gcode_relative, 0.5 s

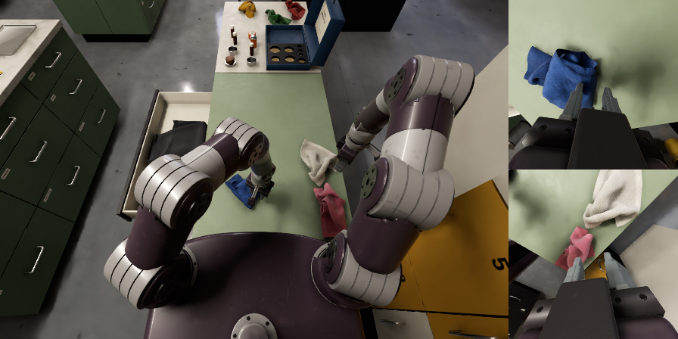R 433 -317 329, 0 0 -100, 77 -64 0, 41. L 387 -16 176, 5 6 -100, -52 -85 -8, 38. Base. Head 0 60. Camera 9 -3 1026, 50 0 -87, 0 -100 0

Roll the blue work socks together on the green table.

T1 G91 G1 X-0.5 Y0.1 Z0.3
T2 G91 G1 X3.5 Y5.1 Z-31.9 A0.5 B0.1 C0.0 S17.7
